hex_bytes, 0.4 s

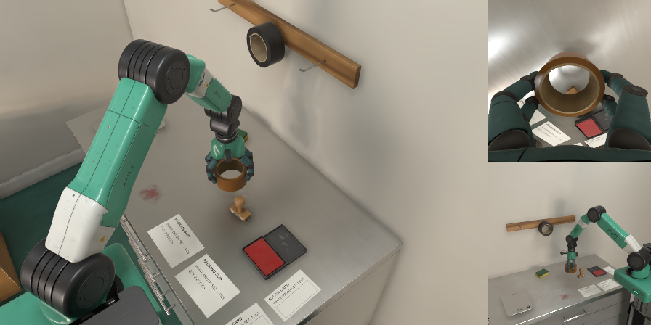R -81 906 811, 1 100 1, 100 -1 8, 84, tips 19 -50 146, 18 50 147, -18 47 146, -18 -48 146. Camera 1002, -3 73 69, 100 5 0

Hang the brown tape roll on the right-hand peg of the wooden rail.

7FB80D7477EB84682B731800800800800800800800800800800800800
